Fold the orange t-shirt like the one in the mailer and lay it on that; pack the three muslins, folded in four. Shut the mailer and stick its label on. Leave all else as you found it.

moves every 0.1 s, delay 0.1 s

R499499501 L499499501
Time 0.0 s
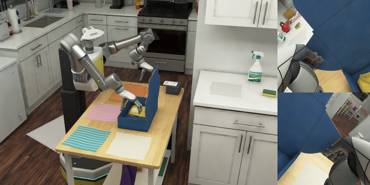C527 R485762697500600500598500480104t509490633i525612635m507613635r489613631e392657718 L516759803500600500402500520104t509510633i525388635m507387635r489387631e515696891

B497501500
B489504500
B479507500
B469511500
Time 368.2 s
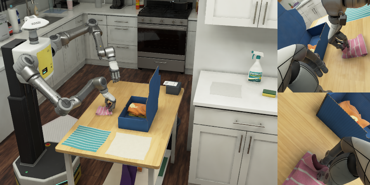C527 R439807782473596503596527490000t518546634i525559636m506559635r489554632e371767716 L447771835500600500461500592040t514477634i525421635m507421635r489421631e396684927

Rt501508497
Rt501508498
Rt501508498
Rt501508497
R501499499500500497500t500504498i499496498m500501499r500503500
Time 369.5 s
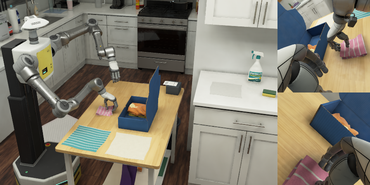C527 R445807781499600500599501490030t515527634i525574635m506573636r489574631e367770714 L447771835500600500461500592040t514477634i525421635m507421635r489421631e396684927

hold
hold
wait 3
R499499498
hold
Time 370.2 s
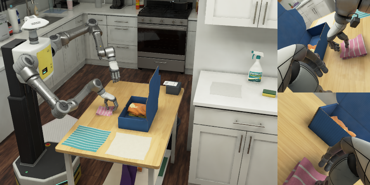C527 R445807781500600500599500490030t515528634i525574635m506573636r489574631e366771713 L447771835500600500461500592040t514477634i525421635m507421635r489421631e396684927

hold
hold
R499491499
R501484499
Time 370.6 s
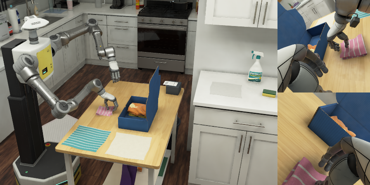C527 R445806781500600500599500490030t515528634i525574635m506573636r489574631e366770713 L447771835500600500461500592040t514477634i525421635m507421635r489421631e396684927

R502480499e510490499
R502480499
R502480499
R501482500
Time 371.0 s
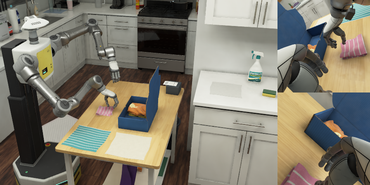C527 R446798781500600500599500490030t515528634i525574635m506573636r489574631e370767712 L447771835500600500461500592040t514477634i525421635m507421635r489421631e396685927

R500488500
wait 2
R499499499
R498499499t500499500i500501500m500501500r500501500
R492499500t499496500i500504500m500505500r500505500
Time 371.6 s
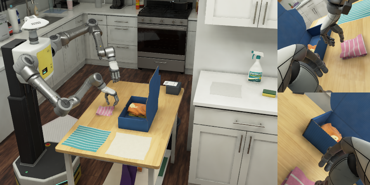C527 R447795781500600500599500490030t515528634i525574635m506574636r489574631e371766713 L447771835500600500461500592040t514477634i525421635m507421635r489421631e396685927

R485500501t499493500i500507500m500507500r500507500
R478500502
R474501502
R473503502500500499500e490508496
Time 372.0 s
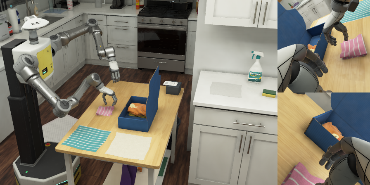C527 R440795782500600500599500490043t514521634i525581636m506580636r489581631e367769711 L447771835500600500461500592040t514477634i525421635m507421635r489421631e396685927

R473504503e490507496
R476506503
R479508503500500500500
R482512503499500499500
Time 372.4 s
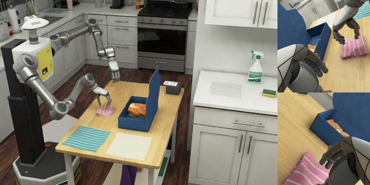C527 R430798783502600500599498490044t514521634i525581636m506581636r489581631e362773710 L447771835500600500461500592040t514477634i525421635m507421635r489421631e396685927

R484517502
R488521501500500499500
R493523500
R497519500
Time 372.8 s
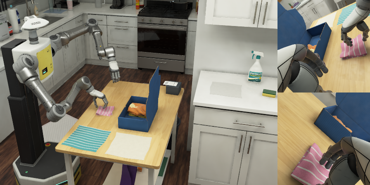C527 R424807784503600499599497490044t514521634i525581636m506581636r489581631e357777710 L447771835500600500461500592040t514477634i525421635m507421635r489421631e396685927

R498513500e497502499
R498506499e500499498
R499502499
hold
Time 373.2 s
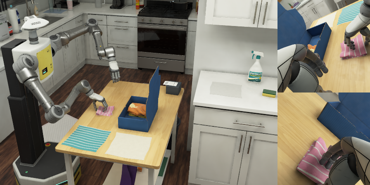C527 R424810784503600499599497490044t514521634i525581636m506581636r489581631e356778710 L447771835500600500461500592040t514477634i525421635m507421635r489421631e396685927

hold
R501501499t501505500i500496500m500496500r500496500
R502501499t501507500i500495500m500494500r500495500
R503501499t501507500i500495500r500495500
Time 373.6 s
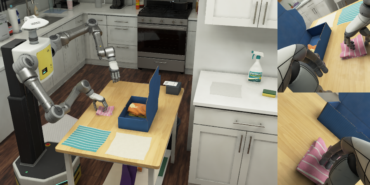C527 R424810784503600499599497490039t514522634i525578636m506577636r489578631e356777710 L447771835500600500461500592040t514477634i525421635m507421635r489421631e396685927

R504501498t501506500i500494500m500494500r500495500
R504501498500500500500t501506500i500494500m500495500r500495500
R504501498t501506500i500494500m500495500r500495500
R503501499500500500500t501507500i500494500m500495500r500495500
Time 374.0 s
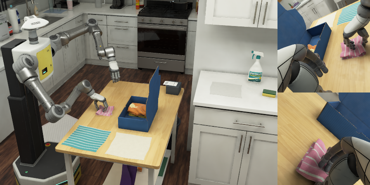C527 R426810784503600499599497490028t515526635i525571636m506571635r489571631e357777710 L447771835500600500461500592040t514477634i525421635m507421635r489421631e396685927

R503501499t501507500i500494500m500495500r500495500
R503501499t501508500i500494500m500495500r500495500
R503501498500500501500t501508499i500494500m500495500r500495500
R503501498t502509499i500494500m500495500r500495500
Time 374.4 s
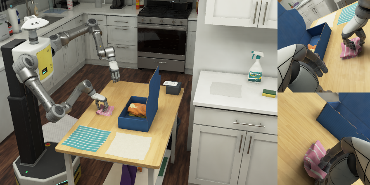C527 R428810784502600500599498490015t516533635i525564636m506564636r489565632e358776710 L447771835500600500461500592040t514477634i525421635m507421635r489421631e396685927

R503501499t501508499i500493499m500495499r500494500
Ri499493500m500495500r500494500
Rt501506500i499494500m500495500r500494500
Rt501506500i500493499m500495500r500494500
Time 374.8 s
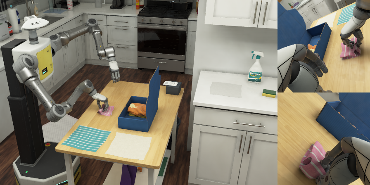C527 R429810784502600499599498490004t516538635i525557637m506559636r489558632e359776710 L447771835500600500461500592040t514477634i525421635m507421635r489421631e396685927

Rt501503499m500494500r500494500
R499502499m500494499
Rt501508498i499497499m500499499
Rt502513497i498496498m500499498
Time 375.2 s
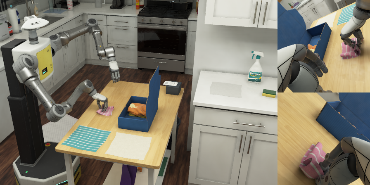C527 R429810784502600499599498490002t516536635i526554636m507555636r489552632e359776710 L447771835500600500461500592040t514477634i525421635m507421635r489421631e396685927

Rt502518495i498494497m500498498
Rt502516495
Rt502516496
Rt502515496i498493498
Rt502515496
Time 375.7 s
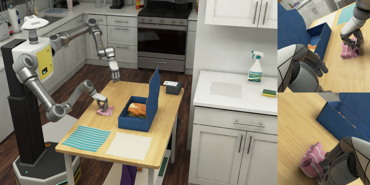C527 R429810783502600499599498490001t516539636i526555636m507557636r489552632e358776710 L447771835500600500461500592040t514477634i525421635m507421635r489421631e396685927

Rt502515495
R499500499t502516495
R500496499500500499500t502516495
R501490499t502516495
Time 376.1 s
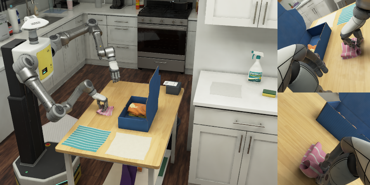C527 R429810783502600499599498490001t516539636i526554636m507557635r489552632e359776710 L447771835500600500461500592040t514477634i525421635m507421635r489421631e396685927

R501486499500500498500t502516495
R501485499t502516495
R501485499500500498500t502516495
R501486499t502516495
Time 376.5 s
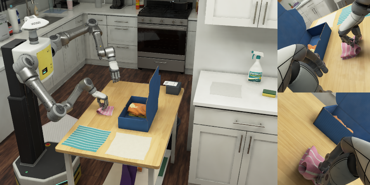C527 R430803783505600500599495490000t516539635i526554636m507557636r489552632e360775710 L447771835500600500461500592040t514477634i525421635m507421635r489421631e396685927

R500491499t502516495e506495499
Rt502516495
Rt502516495
Rt502516495
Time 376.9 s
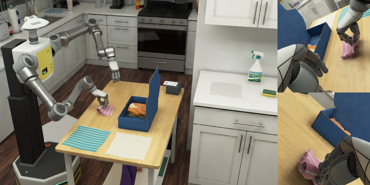C527 R430802783505600499599495490000t516539635i526554636m507557636r489552632e361774710 L447771835500600500461500592040t514477634i525421635m507421635r489421631e396685927

R499498499t502516495
R500492499500501499500t502516495
R501485498500501498500t502516495
R502477497499501497500t502516495
R503472495499501496500t502516495
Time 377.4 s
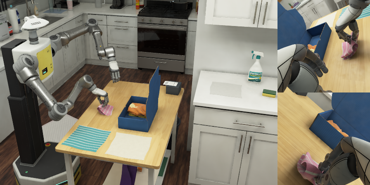C527 R431795782508600499599492489000t516539635i526554636m507557636r489552632e363772710 L447771835500600500461500592040t514477634i525421635m507421635r489421631e396685927

R505469494500501496500t502516495e511488496
R506468492500501496500t502516495e511486495
R508468491499501496500t502516495e511486496
R509470490499501495500t502516495e510487496
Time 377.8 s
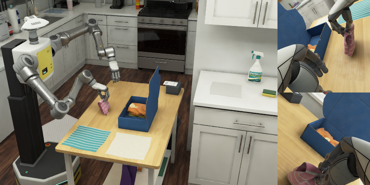C527 R434783780513599498598487488000t516539635i526554636m507557636r489552632e367767708 L447771835500600500461500592040t514477634i525421635m507421635r489421631e396685927

R510471489499502495500t502516495e509487495
R510472487499502496500t502516495
R512472485499502497500t502516495
R513472482500502497500t502516495
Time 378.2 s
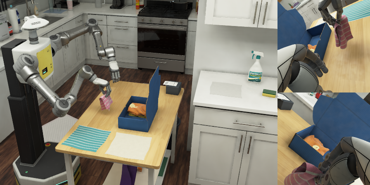C527 R440771774519598496597481485000t516539635i526554636m507557636r489552632e371762706 L447771835500600500461500592040t514477634i525421635m507421635r489421631e396684927

R515473480500502496500t502516495
R517475478499502496500t502516495
R518478478499502496500t502516495e505484488
R519481478499502496500t502516495e504485488
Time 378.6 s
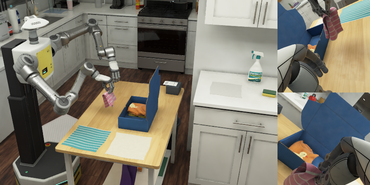C527 R448761766524597495595476483000t516539635i526554636m507557636r489552632e373755702 L447771835500600500461500592040t514477634i525421635m507421635r489421631e396685927

R520488478499503497500t502516495e501490490
R521494479500502497500t502516495e500492492
R522497479500502497500t502516495
R523499478500502497500t502516495
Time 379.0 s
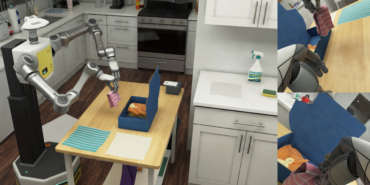C527 R457758757527596494594472480000t516539635i526554636m507557636r489552632e373752698 L447771835500600500461500592040t514477634i525421635m507421635r489421631e396685927

R524499477499502497500t502516495
R526499477499501497500t502516495
R527499478500501497500t502516495
R527500479500502497500t502516495e504491498
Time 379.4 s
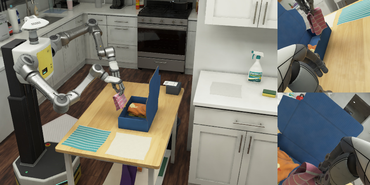C527 R469758748530595492593469478000t516539635i526554636m507557636r489552632e373749696 L447771835500600500461500592040t514477634i525421635m507421635r489421631e396685927

R527500482500502497500t502516495
R528499485499501497500t502516495
R528502487499501497500t502516495
R527504489t502516495
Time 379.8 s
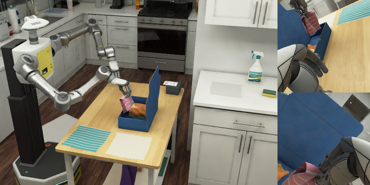C527 R482758741532594491591466476000t516539635i526554636m507557636r489552632e376746697 L447771835500600500461500592040t514477634i525421635m507421635r489421631e396685927

R527510491500500498500t502516495
R526514492500500497500t502516495
R525517492t502516495
R522518493t502516495
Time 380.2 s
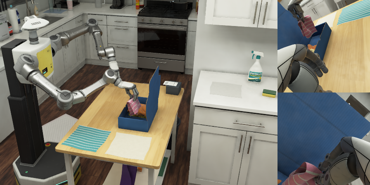C527 R494764737534594490590465476000t516539635i526554636m507557636r489552632e379746702 L447771835500600500461500592040t514477634i525421635m507421635r489421631e396685927

R517515495499500498500t502516495e506499510
R512512497t502516495
R506506499t502516495
Rt502516495
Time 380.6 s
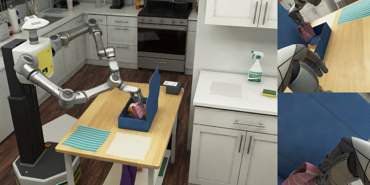C527 R500769736535593490590463476000t516539635i526554636m507557636r489552632e381745705 L447771835500600500461500592040t514477634i525421635m507421635r489421631e396685927

Rt502516495
R498499499t502516495
Rt502516495
R499500499t502516495
R503501498501499499500t502516495
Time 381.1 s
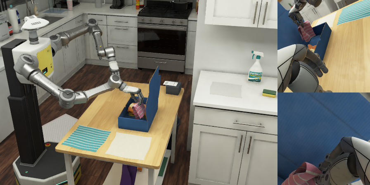C527 R500769736536593490590463476000t516539635i526554636m507557636r489552632e381746705 L447771835500600500461500592040t514477634i525421635m507421635r489421631e396685927

R507504497501498499500t502516495
R510507496500496500500t502516495
R512510495500495500500t502516495
R511512496500495500500t502516495
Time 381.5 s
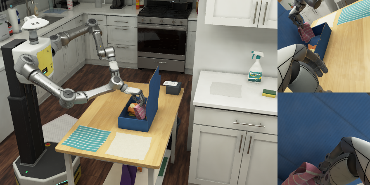C527 R504772735536593491591463480000t516539635i526554636m507557636r489552632e382745706 L447771835500600500461500592040t514477634i525421635m507421635r489421631e396685927

R509513497500495499500t502516495
R505514497500495499500t502516495
R501516497500496500500t502516495
R497516499501498502500t502516495
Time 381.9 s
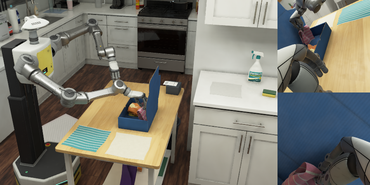C527 R508778733537593494592463486000t516539635i526554636m507557636r489552632e382746708 L447771835500600500461500592040t514477634i525421635m507421635r489421631e396685927

R493516502501499503500t502516495
R491516503501500504500t502516495
R489515503501501505500t502516495
R488513503501501506500t502516495
